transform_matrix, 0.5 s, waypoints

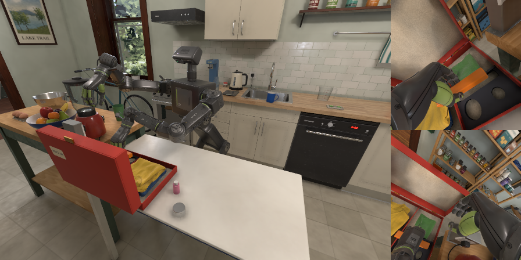R 608 -69 1195, 9 4 -100, 96 27 10, 21, tips 15 29 124, 21 65 125, 4 65 125, -12 66 121, -28 68 109. L 557 -49 910, 0 -1 -100, -97 -25 0, 21, tips 15 -28 125, 21 -64 126, 4 -64 125, -12 -63 122, -27 -61 109. Base. Camera 857 850 1469, -64 -62 -45, -70 71 1
right matrix: -0.270 0.959 0.088 0.608 0.963 0.267 0.040 -0.069 0.015 0.095 -0.995 1.195; gripper: 0.021; thumb: 0.015 0.029 0.124; index: 0.021 0.065 0.125; middle: 0.004 0.065 0.125; ring: -0.012 0.066 0.121; little: -0.028 0.068 0.109
left matrix: 0.249 -0.968 0.004 0.557 -0.968 -0.249 -0.005 -0.049 0.006 -0.003 -1.000 0.910; gripper: 0.021; thumb: 0.015 -0.028 0.125; index: 0.021 -0.064 0.126; middle: 0.004 -0.064 0.125; ring: -0.012 -0.063 0.122; little: -0.027 -0.061 0.109
base: 0.000 0.000 0.000

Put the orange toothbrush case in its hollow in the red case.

right matrix: -0.269 0.959 0.088 0.608 0.963 0.267 0.038 -0.070 0.013 0.095 -0.995 1.197; gripper: 0.022; middle: 0.004 0.066 0.125; ring: -0.012 0.067 0.122; little: -0.028 0.069 0.109
left matrix: 0.253 -0.967 0.006 0.568 -0.967 -0.253 -0.006 -0.079 0.007 -0.005 -1.000 0.889; gripper: 0.006; thumb: 0.015 -0.044 0.120; index: 0.020 -0.053 0.122; middle: 0.004 -0.061 0.124; ring: -0.012 -0.060 0.121
